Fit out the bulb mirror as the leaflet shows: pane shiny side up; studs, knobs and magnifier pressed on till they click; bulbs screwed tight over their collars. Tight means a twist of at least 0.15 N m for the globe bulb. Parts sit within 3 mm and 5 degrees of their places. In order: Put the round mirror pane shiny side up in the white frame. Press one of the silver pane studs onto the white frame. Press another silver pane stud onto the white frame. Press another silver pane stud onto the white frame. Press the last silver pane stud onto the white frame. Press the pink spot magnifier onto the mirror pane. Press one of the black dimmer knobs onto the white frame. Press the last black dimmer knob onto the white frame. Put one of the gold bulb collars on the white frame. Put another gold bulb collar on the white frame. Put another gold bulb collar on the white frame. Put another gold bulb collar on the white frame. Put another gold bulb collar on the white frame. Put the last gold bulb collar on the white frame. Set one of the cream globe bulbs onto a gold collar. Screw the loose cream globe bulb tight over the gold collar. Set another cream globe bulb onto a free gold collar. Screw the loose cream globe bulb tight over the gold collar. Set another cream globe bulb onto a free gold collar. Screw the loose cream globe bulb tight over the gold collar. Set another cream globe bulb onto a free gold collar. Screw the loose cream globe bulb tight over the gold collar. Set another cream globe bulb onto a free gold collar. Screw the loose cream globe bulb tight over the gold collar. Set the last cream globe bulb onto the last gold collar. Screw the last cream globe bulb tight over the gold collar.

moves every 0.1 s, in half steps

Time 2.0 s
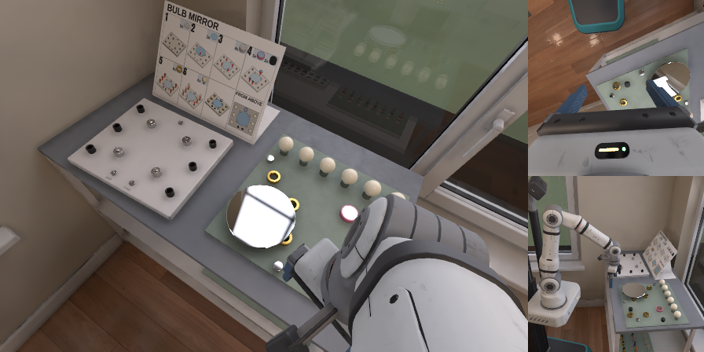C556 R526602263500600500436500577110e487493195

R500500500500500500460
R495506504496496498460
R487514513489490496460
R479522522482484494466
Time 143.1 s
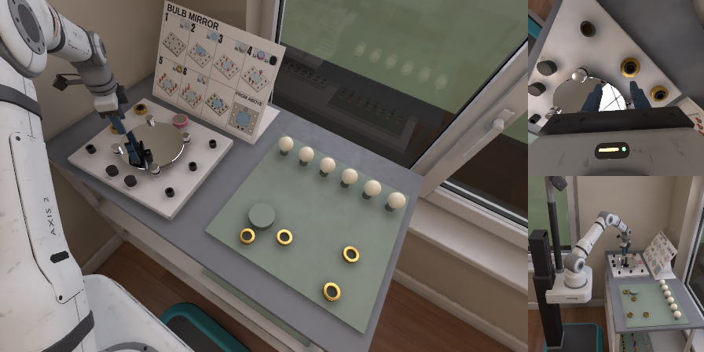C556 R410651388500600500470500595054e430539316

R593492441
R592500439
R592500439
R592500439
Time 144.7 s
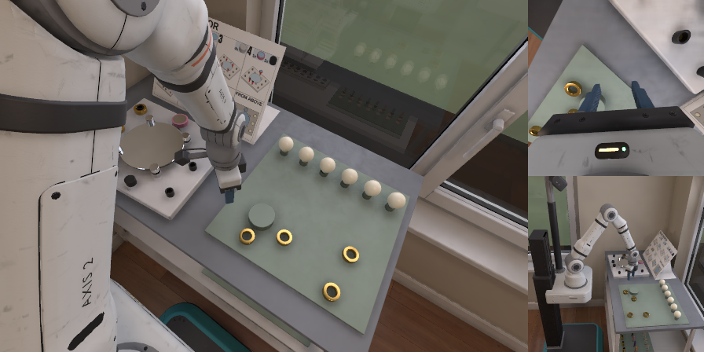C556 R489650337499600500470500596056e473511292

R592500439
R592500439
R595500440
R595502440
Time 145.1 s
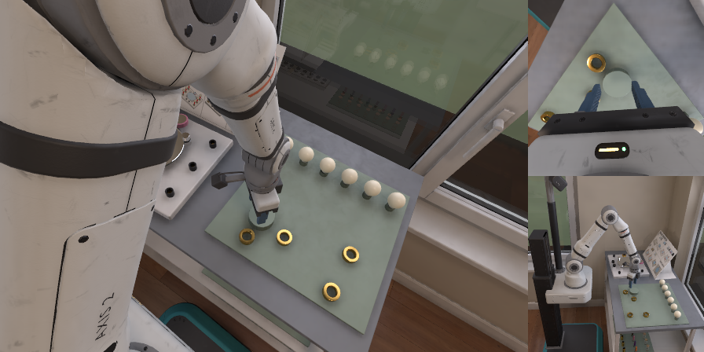C556 R509650324499600500470499596056e484510285

R592508442
R580526449499502498500
R563544460
R538552477
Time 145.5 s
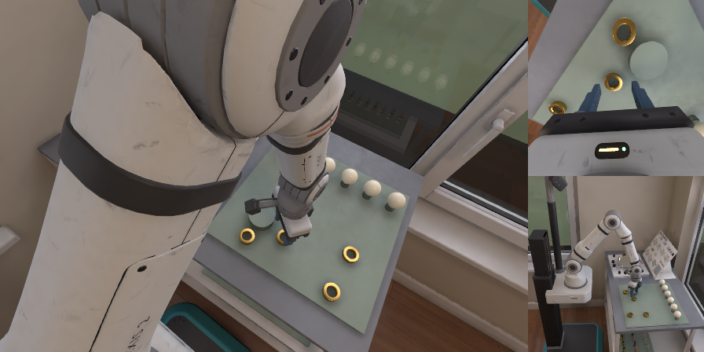C556 R524657314499600500471500596056e496513282

R517546492
R503528500
R500512500
R500504500
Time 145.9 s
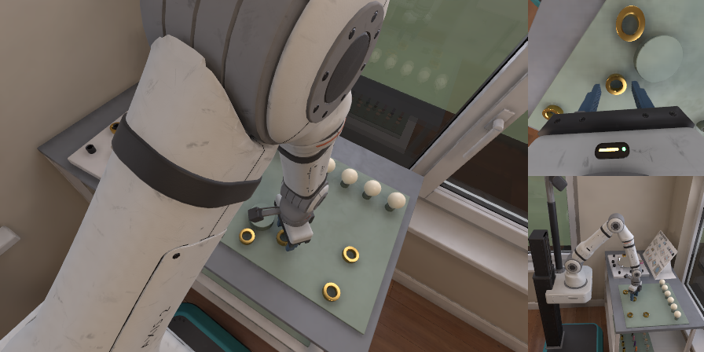C556 R525662313500600500471500596056e500518285

hold
hold
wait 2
R500508500
R501516502
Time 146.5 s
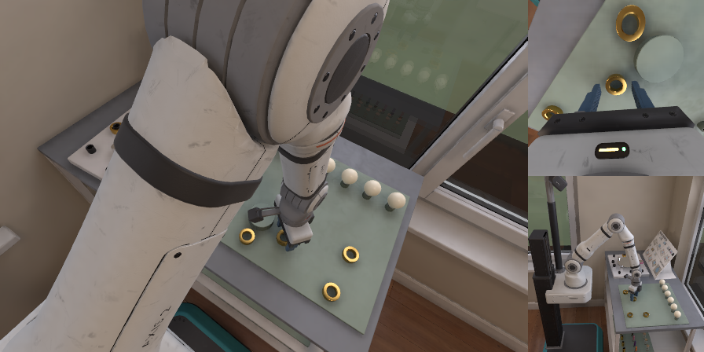C556 R525663313500600500471500596056e501518286

R501520502
R500516500
hold
hold
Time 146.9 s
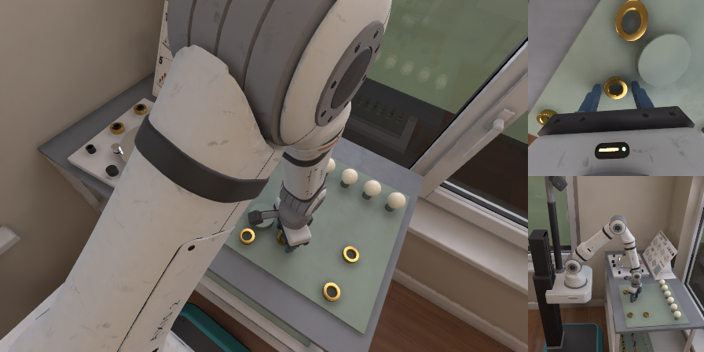C556 R525666314500600500471500596056e502520287

R500502500500500500460
R500502500500500500460
R500502500500500500460
hold
R500502500500500500460
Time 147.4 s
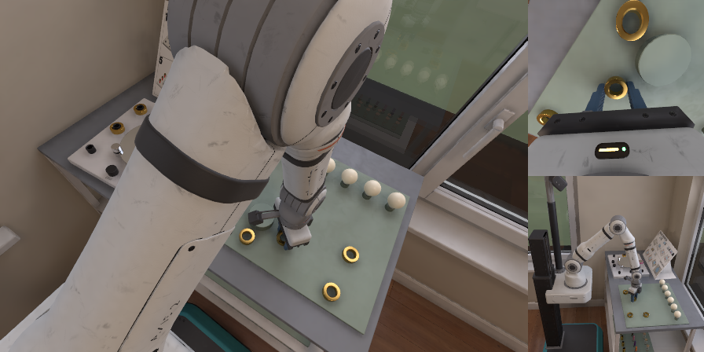C556 R525666313500600500471500596040e502520287

R498502501502500499460
hold
R498502501500500500500
R498486501
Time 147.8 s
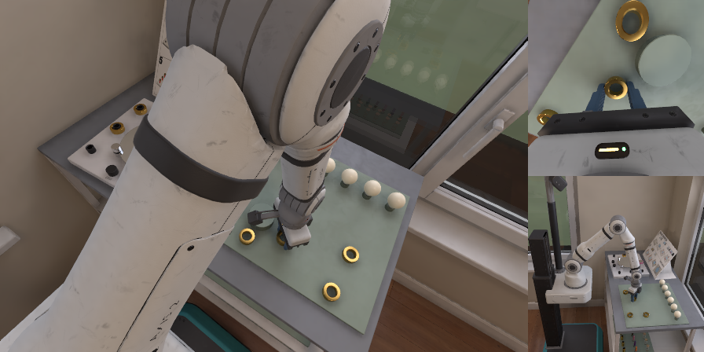C556 R525666314500600500471500596039e502520287

R497456502
R479432506
R453424517
R428440532
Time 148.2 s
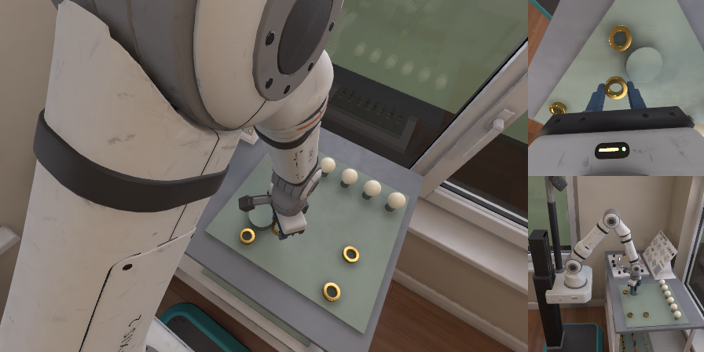C556 R520654315500600500471500596039e493512282

R412466540
R401486543
R398496543
R397500544
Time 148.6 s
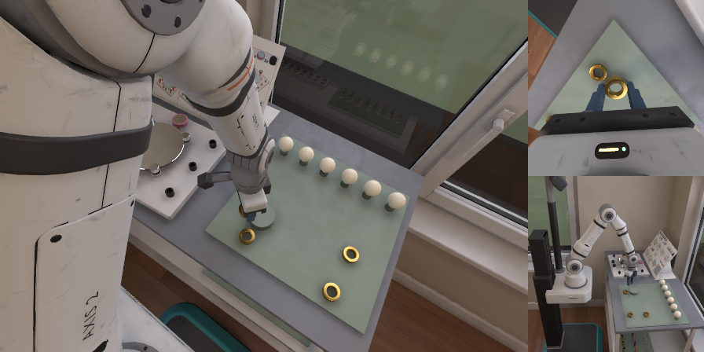C556 R498649325501600500471501596039e480508284

R398500545501502502500
R398500545
R398500543
R398502543
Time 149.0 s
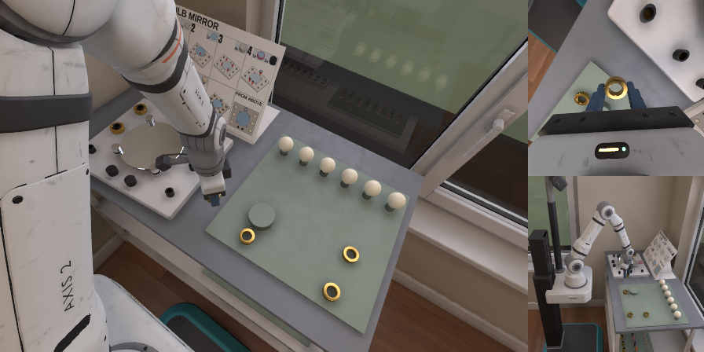C556 R476649334501600500472500596039e468509289

R398502545
R398500545
R397500544
R397500544
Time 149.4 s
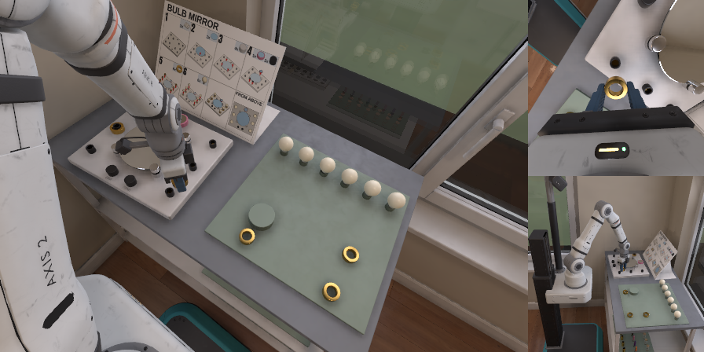C556 R458650342501600500472500596039e456511293

R398500545
R398500545
R398500545
R400500544500502503500
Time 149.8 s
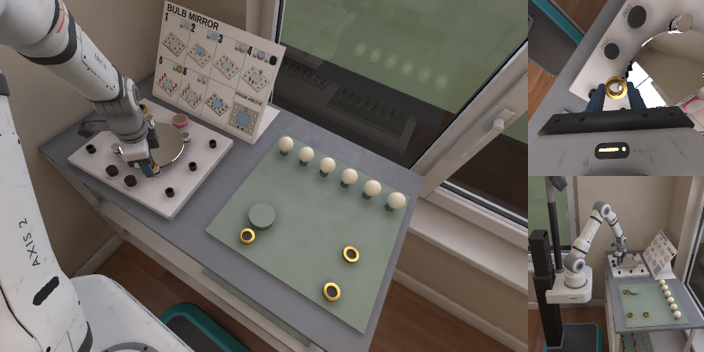C556 R433650353501600500472501596039e445515298

R400500544
R400500544
R398498543
R398498543
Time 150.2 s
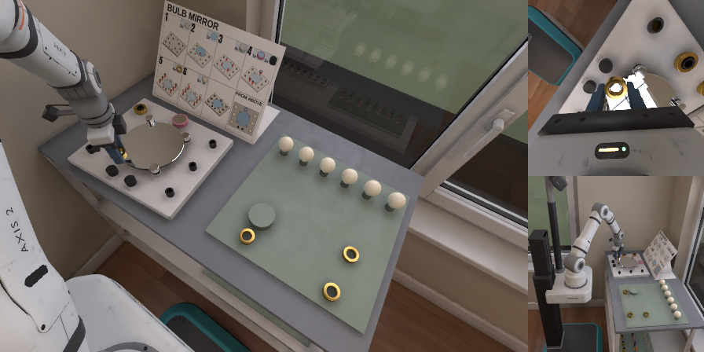C556 R412650362500600499473501596039e434521302

R400500544
R403502542
R410504538
R427510530
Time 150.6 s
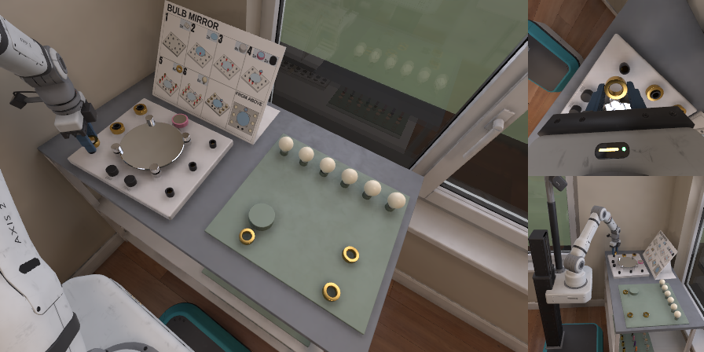C556 R392650371500600499473501596039e423530306

R452522520
R476524512
R492514506
R498506501
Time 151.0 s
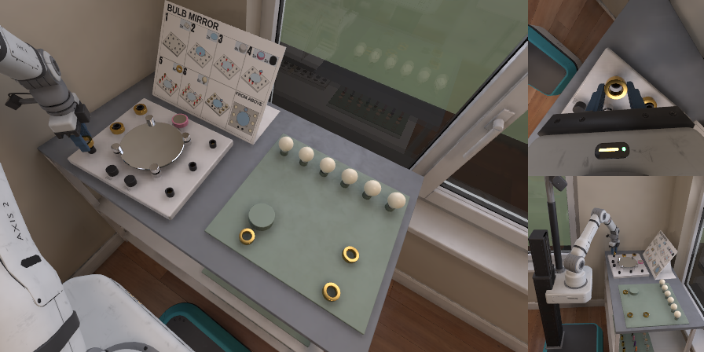C556 R387654373500600500473500596039e419535309

hold
hold
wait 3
R502508499
R503518500
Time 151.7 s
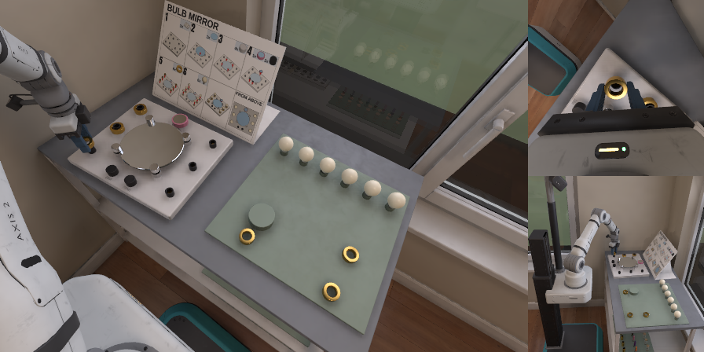C556 R387655373500600500473500596039e419536309

R503522500
R501522502
R500522500
R500522500
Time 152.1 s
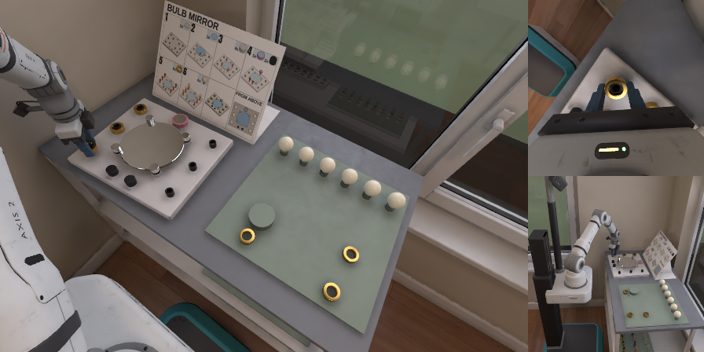C556 R388660373500600500473500596039e418538311

R500514500
R500508500500500500514
R500504500500500500511
hold
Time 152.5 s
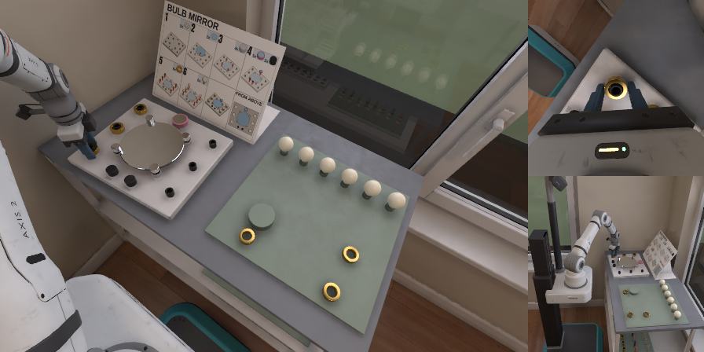C556 R388662373500600500473500596047e418540311

hold
hold
hold
R505468496
R515440490
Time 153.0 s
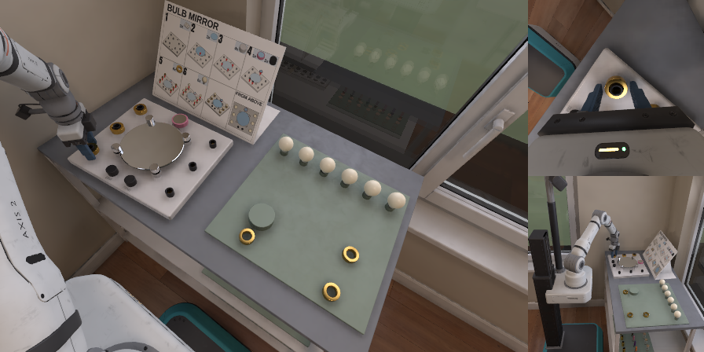C556 R388660373500600500473500596050e419538311

R544438475501500502500
R576458460500500503506
R594478451498498504500
R597492448
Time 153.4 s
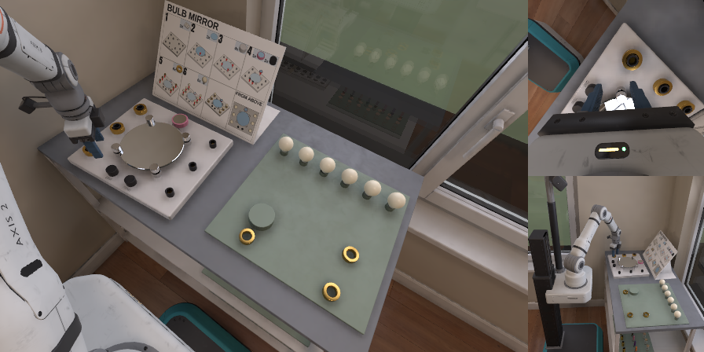C556 R402650366498600500472500596050e428525304

R598500447498498501500
R598502447498498501500
R598500447498498501500
R598500447498498501500
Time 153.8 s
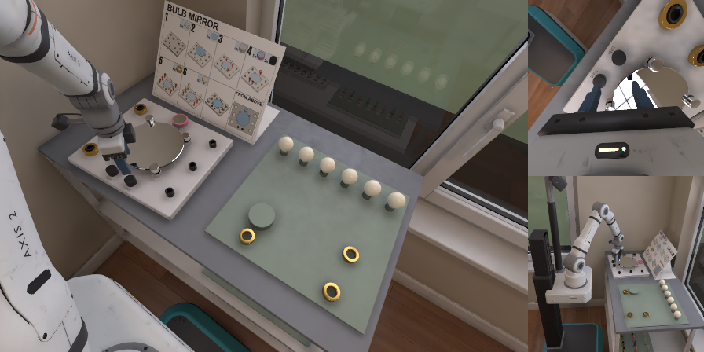C556 R423650355496600499471500596056e439517299

R600500449498498501500
R600500449498500501500
R598500447498500501500
R598500447498498501500
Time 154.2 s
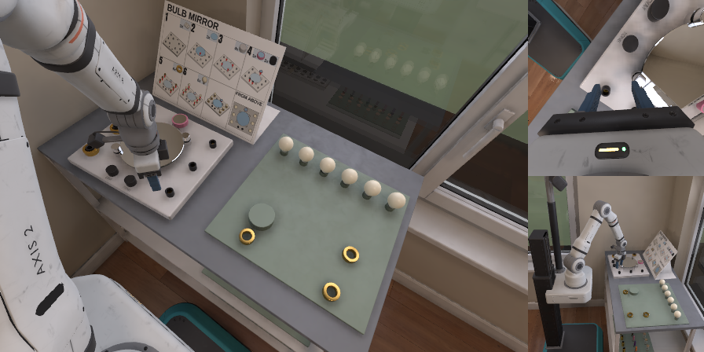C556 R444650343494600499470500596056e451512295

R598500447500498503500
R600500449
R600500449498498501500
R598500447497498502500
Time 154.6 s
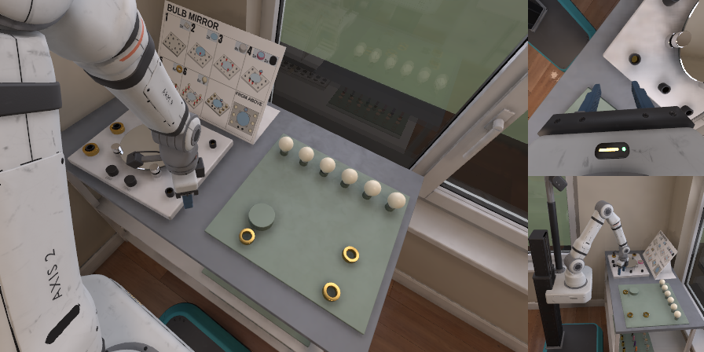C556 R465650332492600498469499595056e463509290

R598500447
R600502449498498501500
R600502449
R598508450498498501500
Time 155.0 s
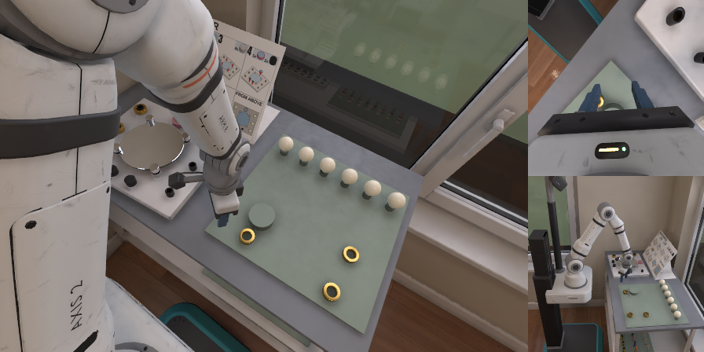C556 R486650321490599497468499595056e476508285

R586524454
R569544465497500500500
R541552480497500500500
R518546493
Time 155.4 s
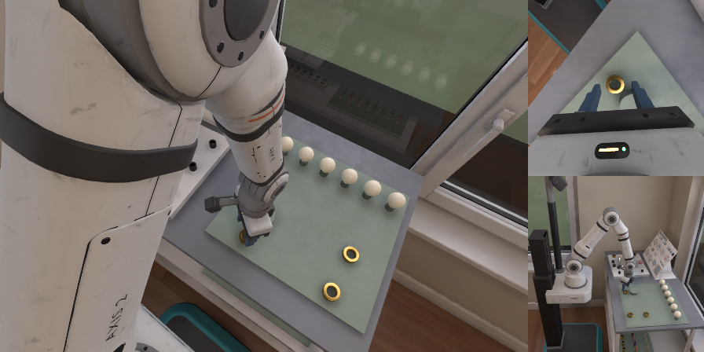C556 R500657313489599496468500595056e488512286

R504530499
R500514500
hold
hold
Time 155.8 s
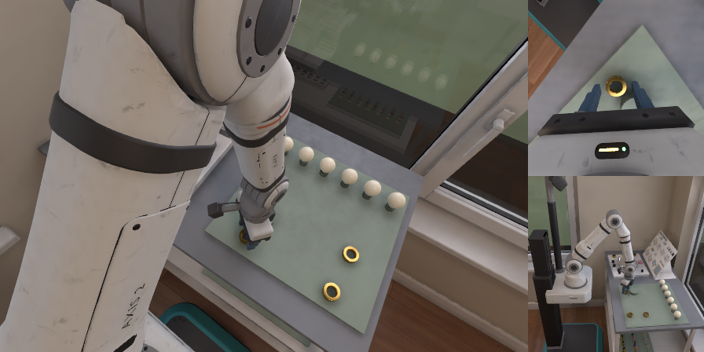C556 R501662313489599496467500595056e490515289

hold
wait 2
R503508500
R504518502
R503520500
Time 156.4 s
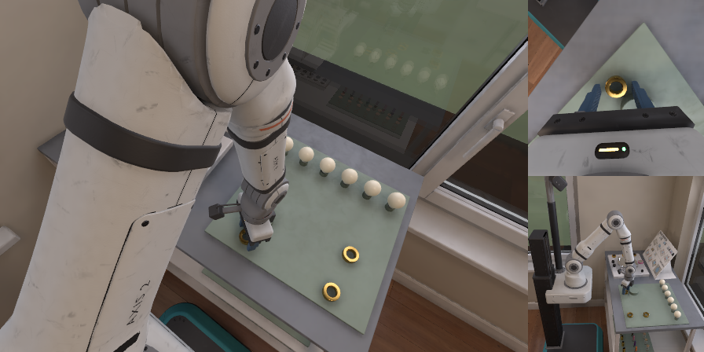C556 R501665313489599496468500595056e491517290

R503516500
R500508500
hold
R500502500500500500460
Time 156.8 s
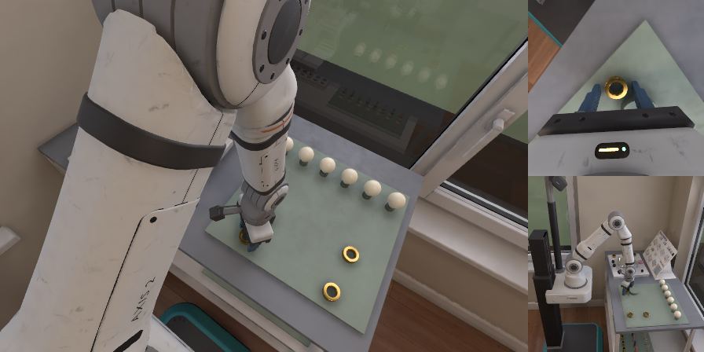C556 R501666313489599496468500595056e492518292

R500502500501500502460
R500502500501500502460
R500502500500500500460
R498502501500498500460
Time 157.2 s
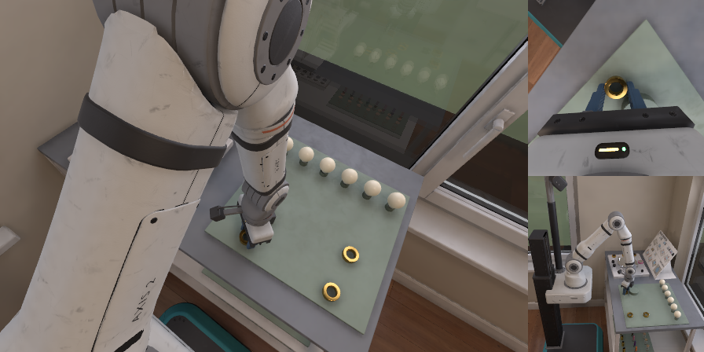C556 R501666313489599496467500595039e492518292

R498502501501498502490
R498486501501500502490
R498458504500500500490
R491434517
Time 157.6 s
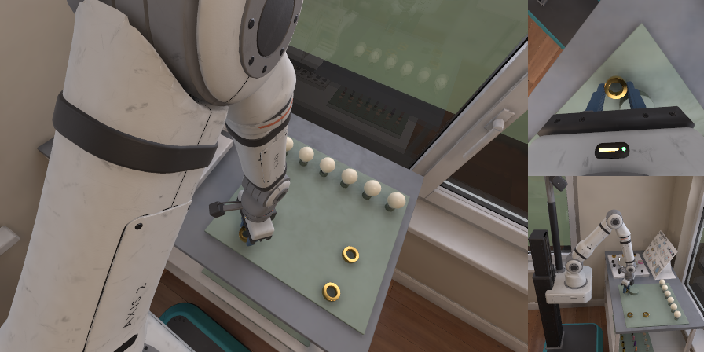C556 R501662314489599496467500594039e491515289

R481426541
R474440567
R466464586
R461484595
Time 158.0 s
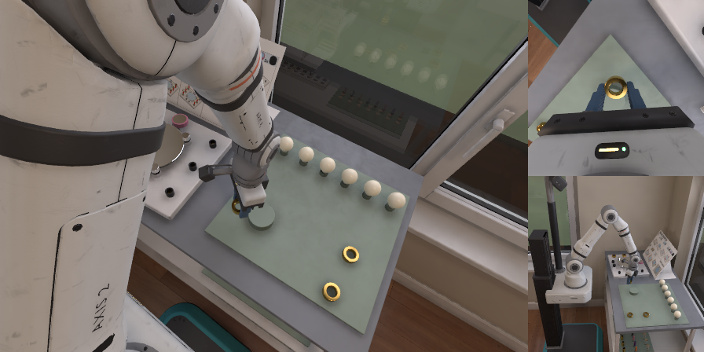C556 R495650329489599496467501594039e482510287

R461494598
R461498598
R461500598
R459500599
